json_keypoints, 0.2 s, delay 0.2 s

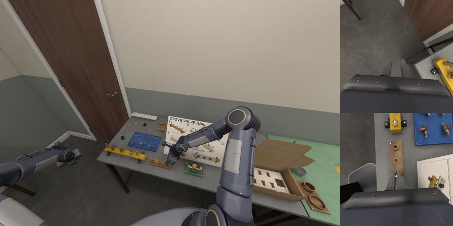R 449 -88 75, 18 38 -91, 91 -42 0, 5. L 570 495 93, 39 21 -90, 50 -87 1, 24. Base. Head -13 39. Camera 58 -18 799, 76 -17 -63, -22 -97 0
{"right": {"points": [428.2, -133.8, 183.8, 438.2, -82.9, 74.9, 460.5, -93.3, 74.8]}, "left": {"points": [523.8, 468.9, 200.7, 581.2, 475.8, 93.3, 559.5, 513.6, 93.0]}, "base": [0.0, 0.0, 0.000], "head": [-0.225, 0.673]}

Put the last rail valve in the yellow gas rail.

{"right": {"points": [430.1, -124.1, 219.6, 444.3, -73.9, 111.1, 462.1, -83.1, 111.0]}, "left": {"points": [523.8, 469.0, 201.0, 581.2, 475.8, 93.6, 559.5, 513.7, 93.3]}, "base": [-0.2, -0.1, 0.000]}
